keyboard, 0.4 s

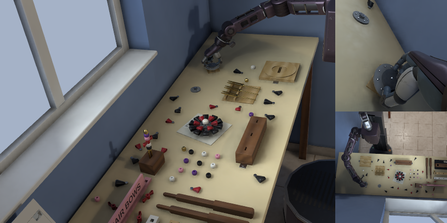R 92 1001 1852, 0 100 0, -99 0 -15, 23, tips 13 14 91, 13 64 91, 5 36 60, -8 34 53, -18 33 48. Base. Camera 1021, -7 55 83, 99 13 0

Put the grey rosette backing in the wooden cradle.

> r13 x2
